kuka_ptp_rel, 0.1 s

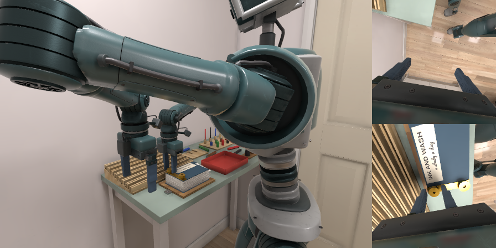R joints 75 44 -97 120 -109 81 -163, 358 -148 78, 0 -1 -100, -88 48 -1, 36. L joints 111 44 -116 130 94 -72 -37, 334 150 181, 0 0 -100, -87 49 0, 110. Torso joints 480. Base. Camera 62 627 452, 27 -93 -23, -96 -28 -1

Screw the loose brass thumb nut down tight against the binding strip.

R: PTP_REL {A1 -1.18, A2 0.09, A3 1.37, A4 -0.10, A5 -0.21, A6 0.85, A7 11.81}
R: GRIP(19.9)
